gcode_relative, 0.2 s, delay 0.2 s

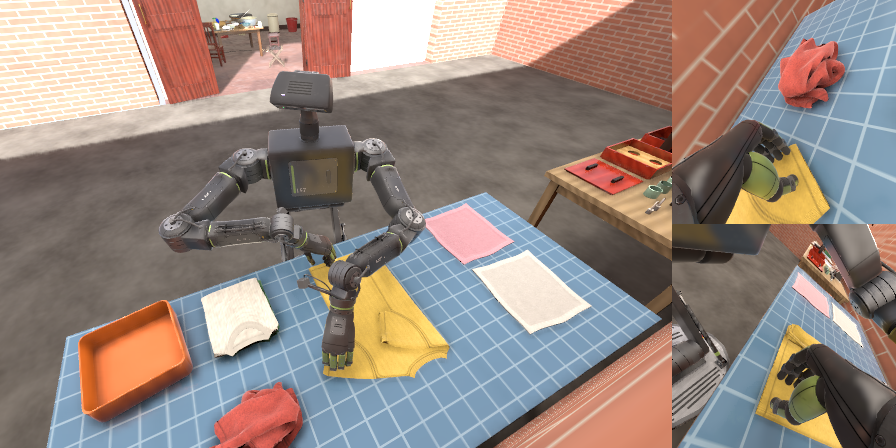R 312 -15 825, 0 1 -100, -19 98 1, 27, tips 15 26 125, 21 68 125, 4 68 125, -13 68 122, -28 70 109. L 628 -19 819, -1 1 -100, -95 32 1, 30, tips 15 -24 125, 21 -70 126, 4 -69 125, -12 -70 122, -27 -72 109. Base. Camera 984 -68 1607, -73 12 -68, 16 99 0

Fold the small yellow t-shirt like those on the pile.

T1 G91 G1 X0.3 Y-0.8 Z-0.3
T2 G91 G1 X0.2 Y-0.7 Z-0.3 A-0.2 B-0.2 C0.3 S29.7
